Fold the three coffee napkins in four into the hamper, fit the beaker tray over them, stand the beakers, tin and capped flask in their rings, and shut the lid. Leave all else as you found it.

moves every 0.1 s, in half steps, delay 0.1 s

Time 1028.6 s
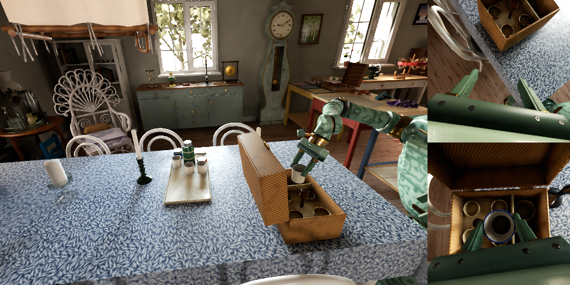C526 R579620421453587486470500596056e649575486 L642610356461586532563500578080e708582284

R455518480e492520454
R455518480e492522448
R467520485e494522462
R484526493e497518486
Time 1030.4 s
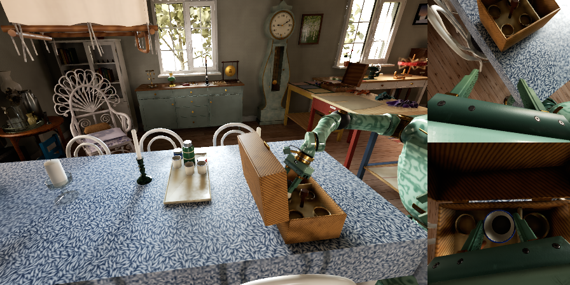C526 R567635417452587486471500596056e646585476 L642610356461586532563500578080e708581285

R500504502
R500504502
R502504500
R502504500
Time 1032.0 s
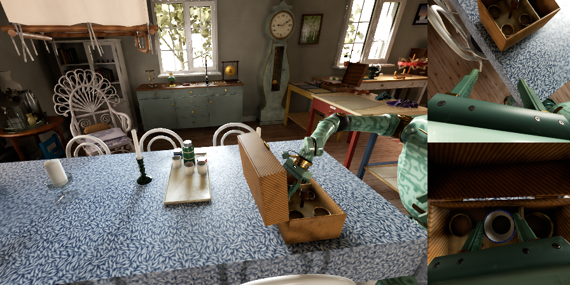C526 R567641417452587486470499596056e645588476 L642610356461586532563500578080e708581285

R502504502
R502506500
R502506500
R502498500
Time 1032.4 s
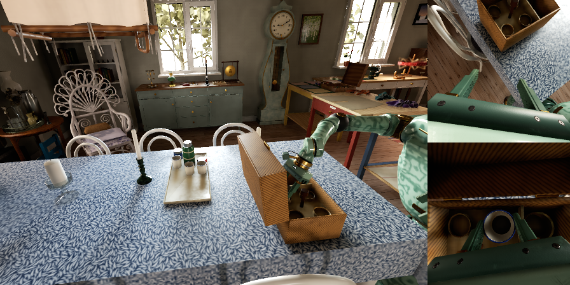C526 R567641418452586486471499596056e645588476 L642609356461586532563500578080e708581285

hold
hold
hold
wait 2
R500498500500500500510
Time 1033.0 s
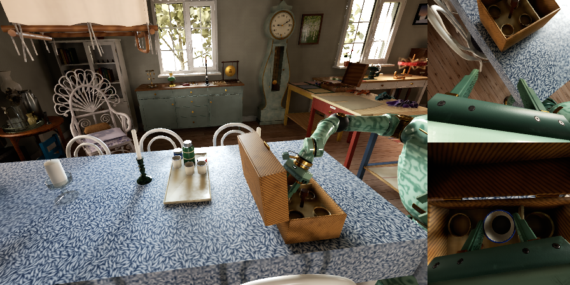C526 R567641418452587486470499596056e645588476 L642610356461586532563500578080e708581285

hold
hold
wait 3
R502496502
R506484502
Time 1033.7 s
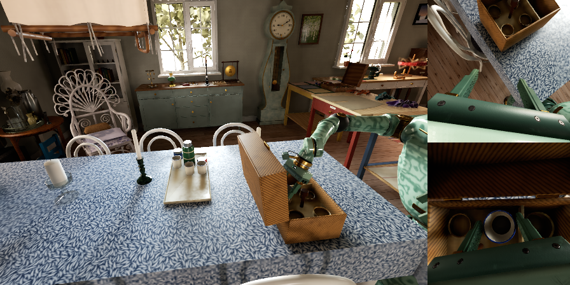C526 R567641418452587486470499596066e645588476 L642610356461586532563500578080e708581285

R510472504
R512464503
R514460505500500500509
R527448513
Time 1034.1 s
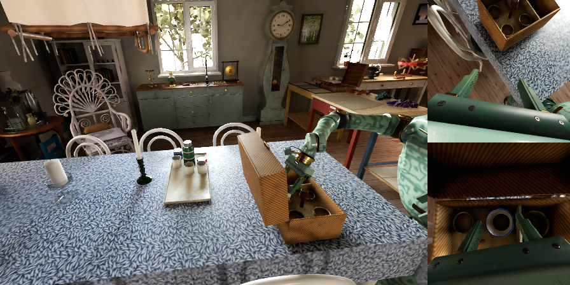C526 R570634418452587486470499596076e646584479 L642610356461586532563500578080e708581285

R539432522
R545424528
R547426528500498500500
R551446530500490500500e521464557
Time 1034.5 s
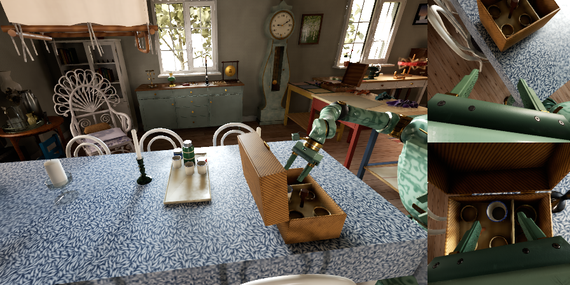C526 R579619423451586485470499595075e649575489 L642610356461586532563500578080e708581284

R560468535500482498500e523476569
R564480539500478498500e525490577
R564484539500476498500e527496575
R562482537500476498500
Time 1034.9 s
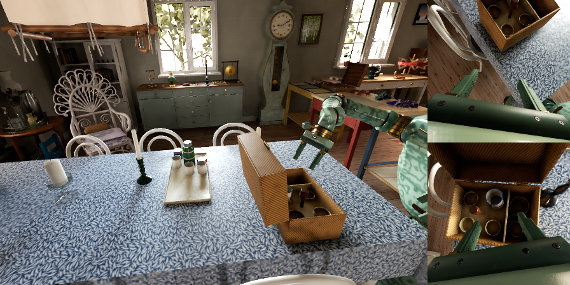C526 R591614431454586478456500590075e655572504 L642610356461586532563500578080e708581284

R564480537500476498500
R564482539500476498500
R564484539500476498500
R570490539500474498500
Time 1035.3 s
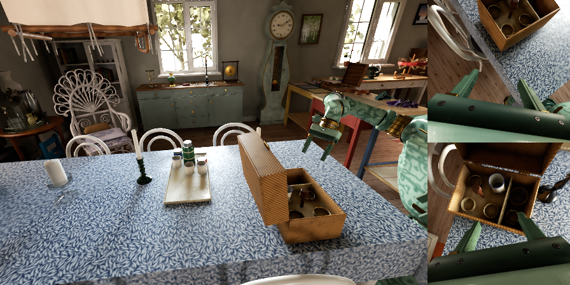C526 R605610439459586470441500581075e662572518 L642610356461586532563500578080e708581284

R576496543500470498500
R578500545500470498500
R578502545502470498500
R578500543502470498500
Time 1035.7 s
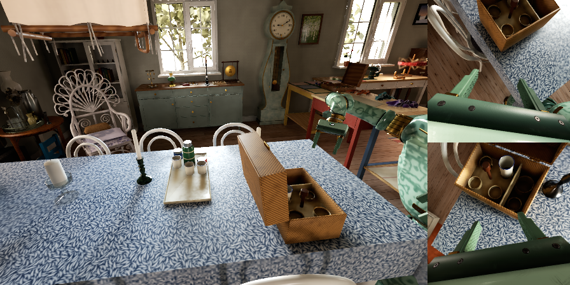C526 R619609447465586463427500568075e669576529 L642610356461586532563500578080e708581284

R574500539500472498500
R547500526500482498500
R518500509
hold
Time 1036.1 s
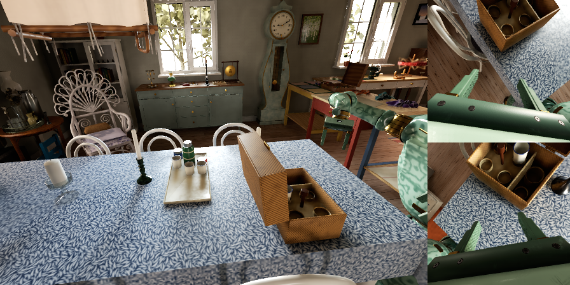C526 R631609453472586458417500556075e679580538 L642609356461586532563500578080e708581284

hold
hold
B500498500
B499494500
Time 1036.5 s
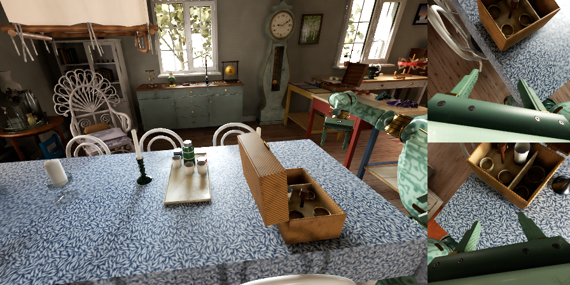C526 R631609453472586458417501556075e679580538 L642610356461586532563500578080e708581285

B498489500
B497484500
B497480500
B496476500
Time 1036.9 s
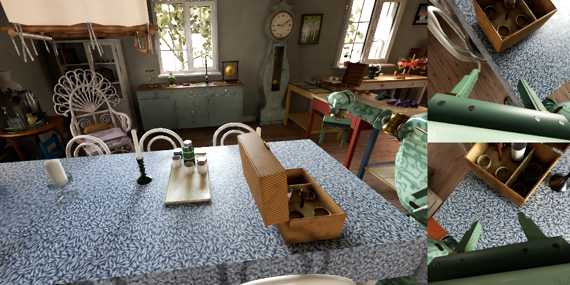C526 R632609459472586458417501556075e679580543 L642610362461586532563500578080e708581289

B495472500
B495468500
B494464500
R500500502 B493460500
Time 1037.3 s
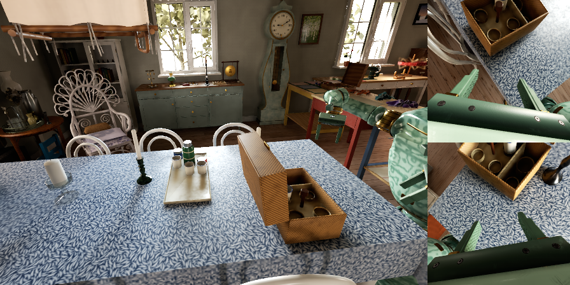C526 R632609471472586458417501556075e680580555 L643609374461586532563500578080e709581301

B493456501
B492453501
B492450500
B491447500
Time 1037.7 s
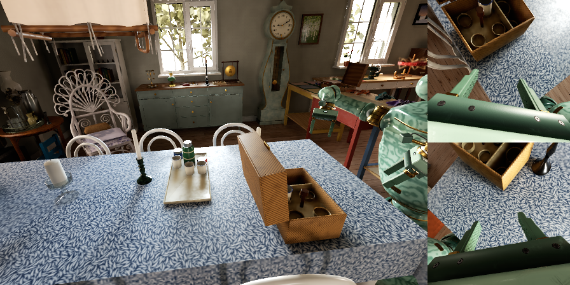C526 R633610491472586458417501556075e681580573 L644610394461586532563500578080e710581320

B491445500
B490443500
B490441500
B490439500
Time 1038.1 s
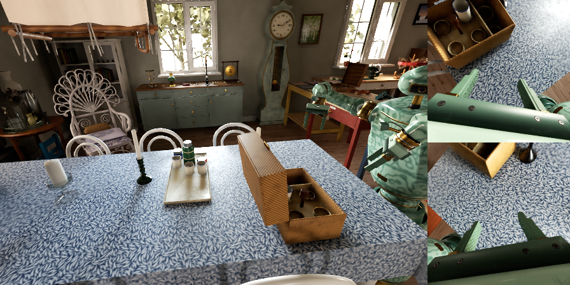C526 R635610515472586458417501556075e682580597 L646610418461586532563500578080e711581343

B490438500
B490437500
B489437500
B489436501
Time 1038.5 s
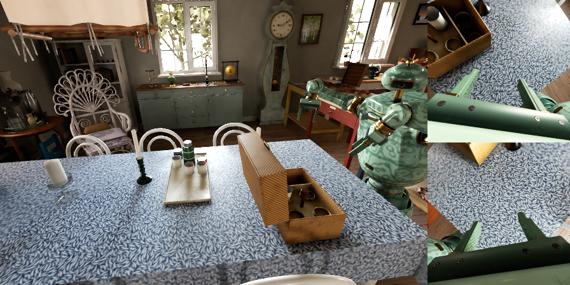C526 R637610546472586458417501556075e684580631 L647610449461586532563500578080e713581377

B489436501
B490437500
B490438500
B490438500
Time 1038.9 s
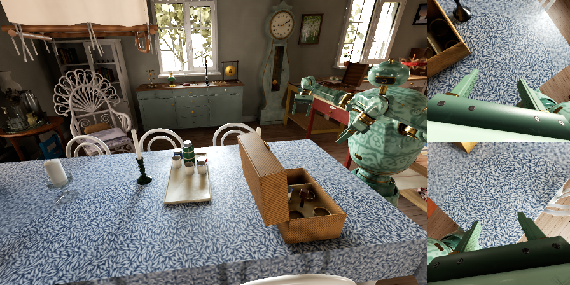C526 R638610573473586458417501556075e685580659 L649610476461586532563500578080e715581405

B490440500
B490442500
B490444500
B491446500
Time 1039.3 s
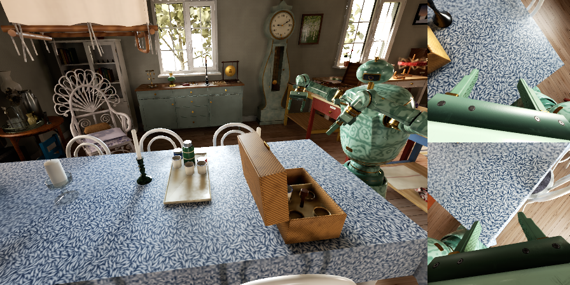C526 R639610596473586458417501556075e686580678 L650610499461586532563500578080e716581424

B492448500
B492451501
B492455501
B493458500
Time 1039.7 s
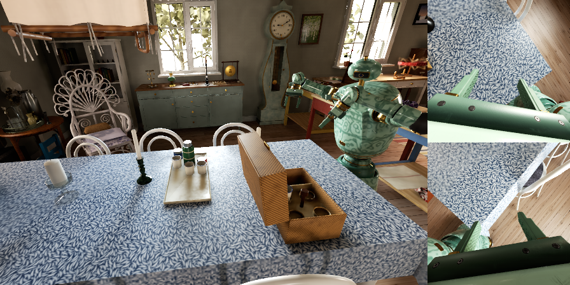C526 R641610620473586458417501555075e688580705 L652610523461586532563500578080e718581452

B494461500
B494465500
B495469500
B495474500
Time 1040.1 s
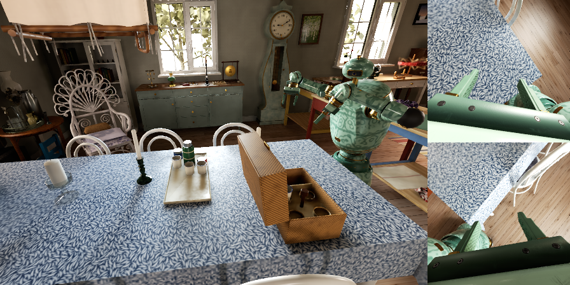C526 R641610634473586458417501555075e688580718 L652610537461586532563500578080e718581464

B496478500
B497482500
B498486500
B499491500
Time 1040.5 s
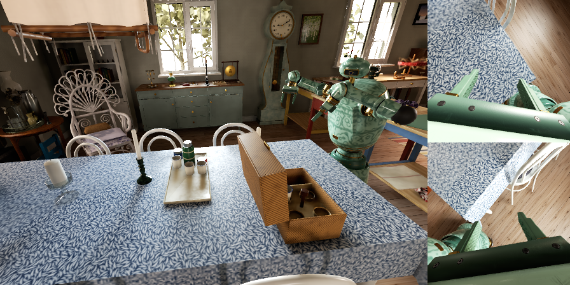C526 R642610644473586458417501555075e689580729 L653610547461586532563500578080e719581476

hold
B500497502
B500493508
B501487516
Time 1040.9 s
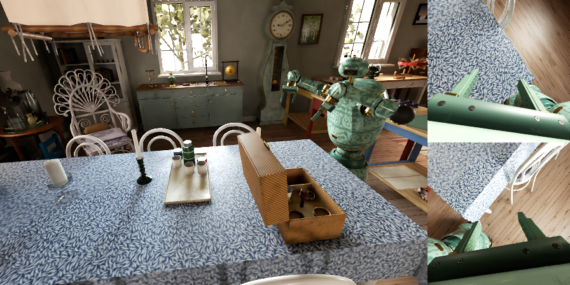C526 R642609644473586458416501555075e688580731 L654610548460586531562500579080e720581477

B501480524
B502474531
B503468538
B504463545
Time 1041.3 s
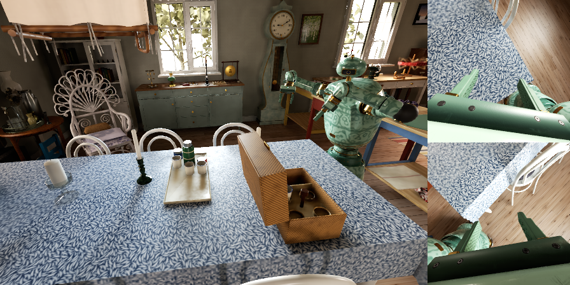C526 R637609644477586455412501547075e675580733 L658610548458586528555500584080e730581484

B505457552
B505452557
B506447563
B507443568
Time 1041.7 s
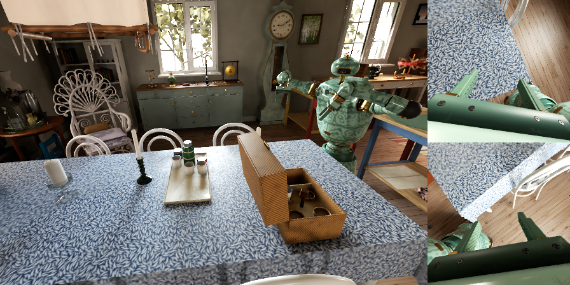C526 R630610641484586453406501534075e658580735 L664610549454586521542500591080e743581494

B508440572
B508437576
B508434579
B509432581
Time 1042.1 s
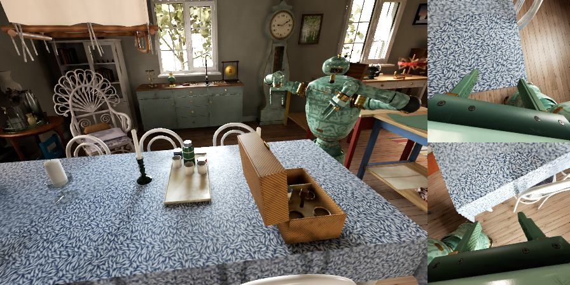C526 R618609634496586450400501509075e619580731 L674610554450586509518500598080e766581522

B509431583
B509430584
B510430584
B510430583
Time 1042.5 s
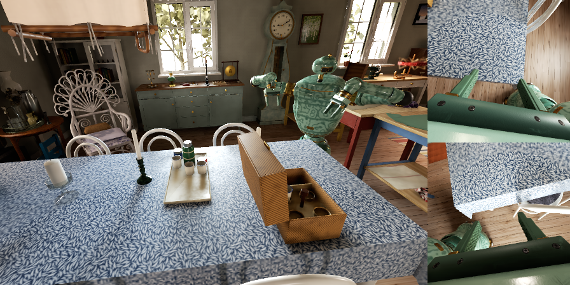C526 R610609625507586450401501487075e593580722 L681610559449586498496500600080e777581545

B509431582
B508433580
B508436577
B508438574
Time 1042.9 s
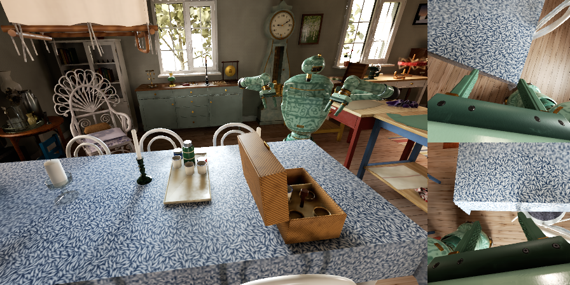C526 R602609614519586453407501464075e563580704 L688609568451586486472500596080e784581577

B508441570
B507445566
B506450560
B505455554
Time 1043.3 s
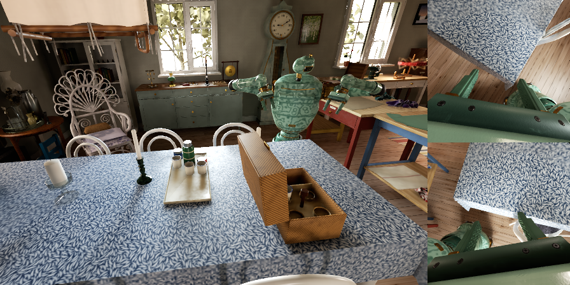C526 R599610603528586458416501445075e541580683 L692610575455586476453500588080e784581605

B504460548
B503465542
B502471535
B502477527
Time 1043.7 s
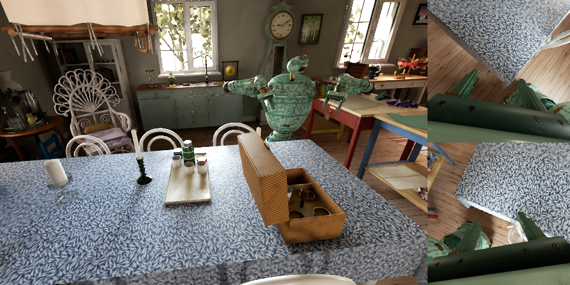C526 R597610595534586463425501433075e527580662 L694609581460586470440500580080e780581627

B502483519
B501490512
hold
B500496501
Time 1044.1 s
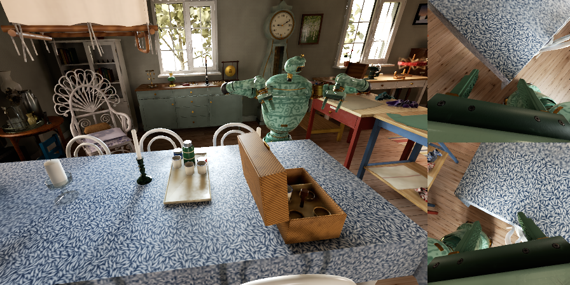C526 R597610593535586464428501431075e524580657 L694610583461586468437500578080e778581632

B500492501
B501486502
B501480503
B501474504
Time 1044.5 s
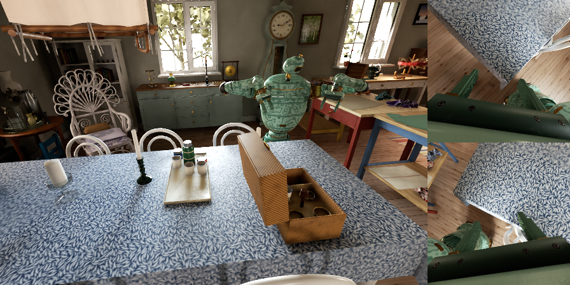C526 R594609593535586464428501430075e521580657 L691610583461586468437500578080e775581633

B501469505
B502464506
B502459507
B502454508
